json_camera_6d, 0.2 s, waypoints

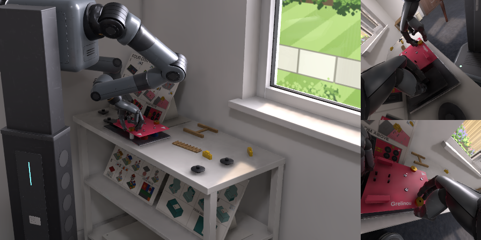R -211 30 2210, 0 94 34, 100 -3 8, 32, tips 15 23 123, 26 72 125, 6 72 125, -13 40 63. L -263 -14 2376, 0 94 34, -63 -26 73, 8, tips 17 -33 123, 24 -57 125, 6 -58 125, -14 -43 56. Base. Camera 849, 0 -94 -34
{"right": {"position": [-0.211, 0.030, 2.210], "rotation": [-0.086, -0.340, 0.937, 0.996, -0.027, 0.082], "gripper": 0.032, "thumb": [0.015, 0.023, 0.123], "index": [0.026, 0.072, 0.125], "middle": [0.006, 0.072, 0.125], "ring": [-0.013, 0.040, 0.063]}, "left": {"position": [-0.263, -0.014, 2.376], "rotation": [-0.773, 0.214, -0.597, -0.634, -0.262, 0.727], "gripper": 0.008, "thumb": [0.017, -0.033, 0.123], "index": [0.024, -0.057, 0.125], "middle": [0.006, -0.058, 0.125], "ring": [-0.014, -0.043, 0.056]}, "base": [0.000, 0.000, 0.000]}

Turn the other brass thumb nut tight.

{"right": {"position": [-0.209, 0.029, 2.211], "rotation": [-0.181, -0.336, 0.924, 0.983, -0.059, 0.171], "gripper": 0.032, "thumb": [0.016, 0.023, 0.124], "index": [0.026, 0.071, 0.125], "middle": [0.006, 0.071, 0.125], "ring": [-0.013, 0.040, 0.066]}, "left": {"position": [-0.264, -0.010, 2.379], "rotation": [-0.773, 0.214, -0.597, -0.634, -0.264, 0.726], "gripper": 0.000, "thumb": [0.019, -0.051, 0.117], "index": [0.024, -0.048, 0.122], "middle": [0.006, -0.049, 0.121], "ring": [-0.013, -0.043, 0.056]}, "base": [0.000, 0.000, 0.000]}
